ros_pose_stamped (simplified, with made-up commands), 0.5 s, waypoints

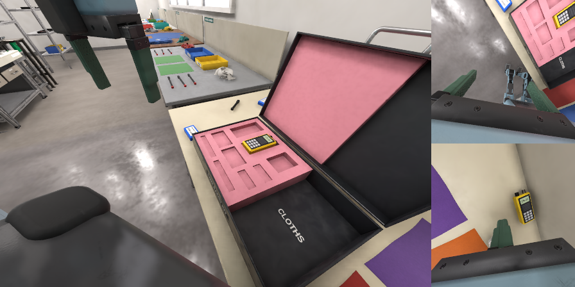R 455 -674 122, 25 -24 -94, 57 -74 34, 0. L 366 276 321, 0 0 -100, 0 -100 0, 110. Base. Head 25 44. Camera 210 34 424, 65 30 -70, 42 -91 0
right_pose: {position: {x: 0.4548, y: -0.6736, z: 0.1219}, orientation: {x: 0.931, y: 0.322, z: 0.080, w: 0.154}}
right_gripper: {position: 0.0000}
left_pose: {position: {x: 0.3656, y: 0.2755, z: 0.3208}, orientation: {x: 1.000, y: 0.000, z: 0.000, w: 0.000}}
left_gripper: {position: 0.1100}
base: {forward: 0.0000, left: 0.0000, turn_left: 0.000}
head: {pan: 0.434, tilt: 0.777}

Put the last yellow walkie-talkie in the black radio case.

right_pose: {position: {x: 0.4997, y: -0.7486, z: 0.0865}, orientation: {x: 0.903, y: 0.378, z: 0.084, w: 0.187}}
left_pose: {position: {x: 0.3657, y: 0.2758, z: 0.3207}, orientation: {x: 1.000, y: 0.000, z: 0.000, w: 0.000}}
